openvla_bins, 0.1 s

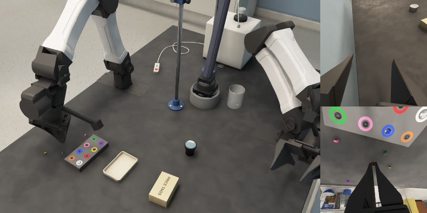R -286 95 950, -32 71 63, -8 64 -76, 7. L 304 156 768, -60 76 -25, -61 -23 76, 75. Camera 732, 1 -75 -66

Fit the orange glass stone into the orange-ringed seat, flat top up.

130 126 118 122 136 124 21 128 128 128 128 128 128 255
